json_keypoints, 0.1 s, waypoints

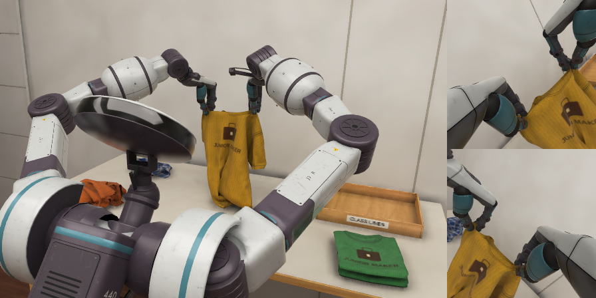R 933 10 1188, 24 8 -97, 92 31 25, 0, tips 21 48 154, 32 63 155, 6 62 153. L 939 200 1162, 24 -6 -97, -94 25 -25, 0, tips 21 -45 153, 29 -64 155, 6 -60 154. Base. Camera -482 -473 1487, 88 37 -30, 40 -92 3
{"right": {"points": [904.3, -0.5, 1304.4, 923.6, 6.4, 1185.7, 942.0, 12.6, 1190.8], "thumb": [20.9, 48.3, 153.7], "index": [31.9, 63.3, 155.2], "middle": [5.8, 61.7, 153.1]}, "left": {"points": [910.4, 207.1, 1277.8, 929.6, 202.2, 1159.1, 948.3, 197.2, 1164.0], "thumb": [20.7, -44.9, 153.3], "index": [29.1, -64.1, 155.1], "middle": [5.6, -60.4, 153.7]}, "base": [0.0, 0.0, 0.000]}

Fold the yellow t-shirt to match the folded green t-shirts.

{"right": {"points": [912.2, 6.7, 1353.3, 935.7, 14.4, 1235.5, 954.0, 20.4, 1241.2], "thumb": [23.1, 69.2, 146.3], "index": [29.1, 47.3, 148.8], "middle": [6.2, 58.1, 151.8]}, "left": {"points": [919.6, 217.4, 1325.1, 943.4, 211.2, 1207.2, 962.6, 206.1, 1213.2], "thumb": [23.4, -64.0, 147.1], "index": [28.6, -49.9, 148.9], "middle": [6.3, -54.8, 150.8]}, "base": [-0.1, -0.5, 0.000]}
